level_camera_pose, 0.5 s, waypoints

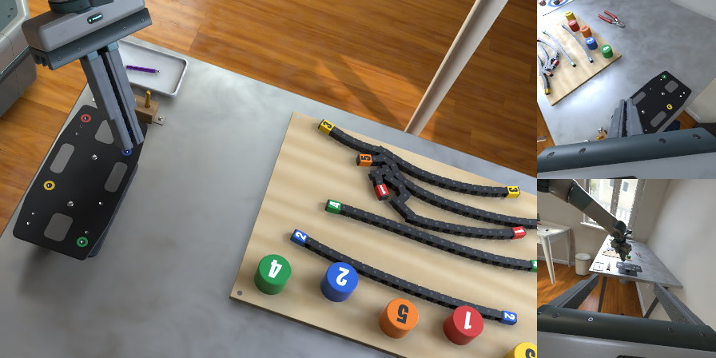R -464 597 703, 87 30 -40, -38 -12 -92, 128. L -24 756 527, 38 82 -43, -76 0 -65, 5. Camera 839, 16 83 53, 98 -19 0
R384649426587530460462488408128 L494689382538582457424500435005

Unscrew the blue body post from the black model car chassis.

L494688381553582477460500408000
